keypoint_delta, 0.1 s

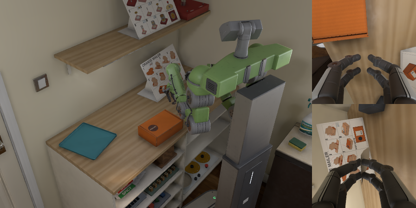R 229 1163 1925, -47 62 63, 37 79 -50, 0, tips 19 -10 145, 18 0 143, -18 0 143, -18 -10 145. L 116 1228 1753, 4 99 11, -61 -6 79, 16, tips 18 16 147, 18 -16 146, -18 -15 146, -18 15 146. Base. Camera 1357, 0 58 81, 100 0 0

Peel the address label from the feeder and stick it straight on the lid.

R498499498501500500501500500t499523486i500477486m500476485r500536475 L499500498497499503502500496t500500499i500500500m500500500r500500500 B483551511
